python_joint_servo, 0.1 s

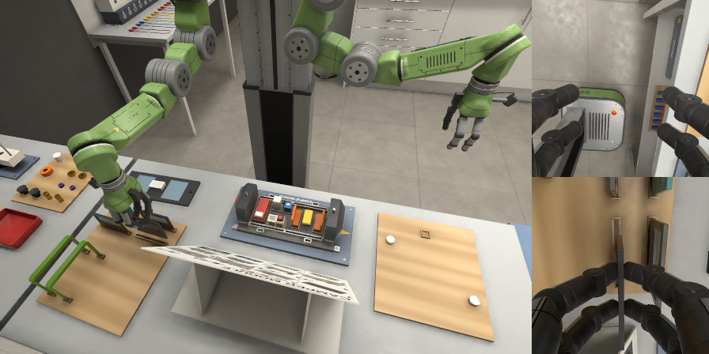R joints 2 9 61 27 139 120 -40, 587 -214 124, 1 0 -100, -100 4 -1, 0, tips 19 -7 147, 18 8 147, -18 8 146, -18 -7 146. L joints 80 -23 86 50 119 149 -139, 150 589 200, 0 0 -100, 100 5 0, 69, tips 18 43 147, 18 -42 146, -18 -42 147, -18 42 146. Torso joints 825. Base. Camera 909 287 776, -63 -23 -74, -28 96 -6
right.servo_j([0.033, 0.156, 1.072, 0.474, 2.431, 2.091, -0.704])
right.gripper.move(0.000)
right.move_thumb(0.019, -0.007, 0.147)
right.move_index(0.018, 0.008, 0.147)
right.move_middle(-0.018, 0.008, 0.146)
right.move_ring(-0.018, -0.007, 0.146)
left.servo_j([1.403, -0.395, 1.505, 0.870, 2.081, 2.603, -2.418])
left.gripper.move(0.069)
left.move_thumb(0.018, 0.043, 0.147)
left.move_index(0.018, -0.042, 0.146)
left.move_middle(-0.018, -0.042, 0.147)
left.move_ring(-0.018, 0.042, 0.146)
torso.move(0.825)
base.move(0.000, 0.000, 0.000)

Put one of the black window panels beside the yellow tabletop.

right.servo_j([-0.053, 0.100, 1.146, 0.499, 2.388, 2.173, -0.672])
right.move_thumb(0.019, 0.008, 0.140)
right.move_index(0.018, -0.014, 0.136)
right.move_middle(-0.018, -0.010, 0.137)
right.move_ring(-0.018, 0.010, 0.138)
left.servo_j([1.402, -0.394, 1.504, 0.870, 2.081, 2.602, -2.418])
left.move_index(0.018, -0.043, 0.146)
left.move_middle(-0.018, -0.043, 0.147)
left.move_ring(-0.018, 0.043, 0.146)
